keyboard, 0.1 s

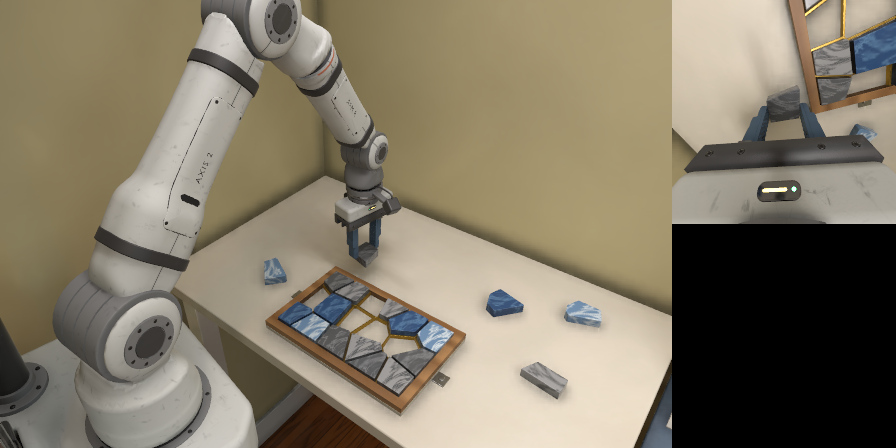R 40 665 871, 0 100 0, -79 0 -61, 44. Camera 729, -1 57 82, 100 3 0

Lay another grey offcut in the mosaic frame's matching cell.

> d2 f1 s24 q2 x10
